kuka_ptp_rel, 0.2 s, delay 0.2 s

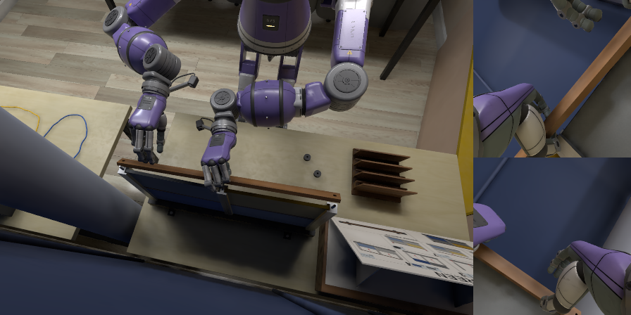R joints 57 55 -39 126 7 -62 63, 569 -210 1084, 62 4 -79, 79 -4 61, 42, tips 15 19 124, 24 76 125, 7 75 125, -9 40 66. L joints 93 9 -96 89 -17 -92 80, 627 -35 1056, 76 32 -57, -63 15 -76, 5, tips 16 -32 104, 19 -59 106, 6 -45 64, -10 -38 58. Torso joints 471. Base. Camera 799 63 1657, -40 -12 -91, -20 98 -4

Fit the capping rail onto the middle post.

R: PTP_REL {A1 -0.10, A2 -0.82, A3 -0.72, A4 -1.95, A5 -0.92, A6 1.47, A7 0.29}
R: GRIP(42.0)
L: PTP_REL {A1 -0.04, A2 -0.02, A3 -0.02, A4 -0.05, A5 -0.01, A6 0.03, A7 0.03}
L: GRIP(5.6)
